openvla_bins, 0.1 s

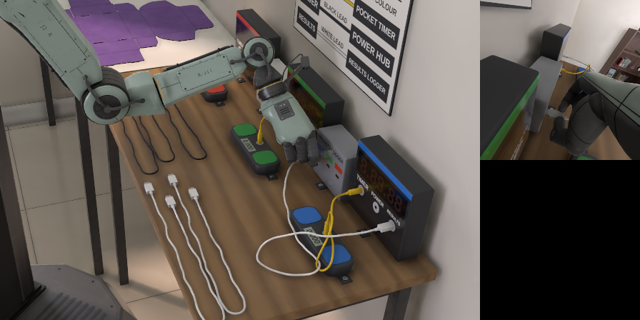R 152 1 1532, 27 76 60, 28 53 -80, 4, tips 22 39 128, 24 70 131, 8 54 76, -13 52 67. Base. Camera 1702, 4 -82 -57

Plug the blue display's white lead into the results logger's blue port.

130 127 129 131 129 129 0 129 133 125 129 124 124 128 128 128 128 128 128 128 128 128
